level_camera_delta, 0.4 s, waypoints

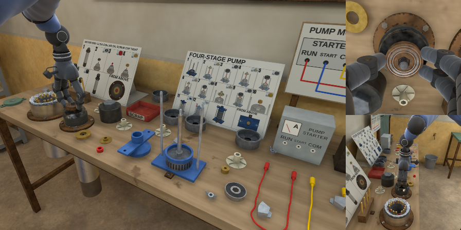R -403 387 808, 0 100 0, -86 0 51, 48, tips 0 -37 176, 15 34 178, -15 34 178. Camera 486, 1 48 88, 100 -2 0

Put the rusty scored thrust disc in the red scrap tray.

R500481500500500500485t500529490i500476493m500477493
